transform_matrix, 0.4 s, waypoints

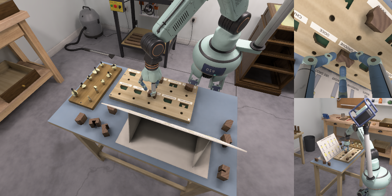R 450 -309 48, 2 -1 -100, -7 100 -1, 37, tips 0 -27 146, 23 13 146, -23 13 146. Base. Camera 912 -146 612, -57 -23 -79, -36 93 -1
matrix: -0.997 -0.073 0.020 0.450 -0.073 0.997 -0.008 -0.309 -0.020 -0.009 -1.000 0.048; gripper: 0.037; thumb: 0.000 -0.027 0.146; index: 0.023 0.013 0.146; middle: -0.023 0.013 0.146
base: 0.000 0.000 0.000

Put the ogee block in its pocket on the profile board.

matrix: -0.999 0.043 0.016 0.453 0.043 0.999 -0.001 -0.284 -0.016 -0.001 -1.000 0.077; gripper: 0.043; thumb: 0.000 -0.030 0.146; index: 0.026 0.015 0.146; middle: -0.025 0.015 0.146
